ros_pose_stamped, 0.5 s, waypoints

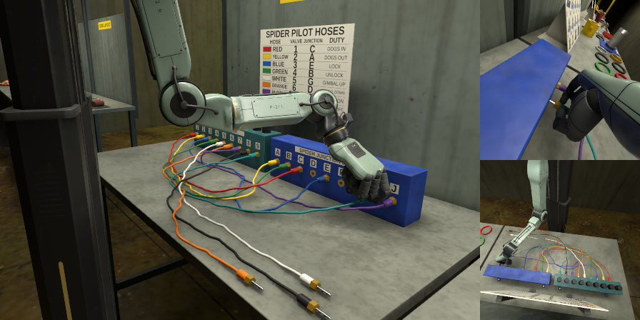R 582 -77 52, 14 11 -98, 39 -92 -5, 0, tips 21 45 128, 24 75 130, 8 54 76, -14 51 67. Base. Camera 70 -822 415, 24 93 -29, 97 -25 0
pose: {position: {x: 0.5822, y: -0.0770, z: 0.0522}, orientation: {x: -0.976, y: -0.197, z: -0.080, w: 0.042}}
gripper: {position: 0.0004}
thumb: {thumb_x: 0.0209, thumb_y: 0.0452, thumb_z: 0.1283}
index: {index_x: 0.0236, index_y: 0.0754, index_z: 0.1302}
middle: {middle_x: 0.0084, middle_y: 0.0542, middle_z: 0.0761}
ring: {ring_x: -0.0136, ring_y: 0.0515, ring_z: 0.0675}
base: {forward: 0.0000, left: 0.0000, turn_left: 0.000}

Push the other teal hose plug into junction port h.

pose: {position: {x: 0.5720, y: -0.0864, z: 0.0542}, orientation: {x: -0.977, y: -0.198, z: -0.075, w: 0.041}}
gripper: {position: 0.0017}
thumb: {thumb_x: 0.0219, thumb_y: 0.0440, thumb_z: 0.1285}
index: {index_x: 0.0236, index_y: 0.0764, index_z: 0.1302}
middle: {middle_x: 0.0084, middle_y: 0.0544, middle_z: 0.0764}
ring: {ring_x: -0.0136, ring_y: 0.0515, ring_z: 0.0674}
base: {forward: 0.0002, left: 0.0000, turn_left: 0.001}
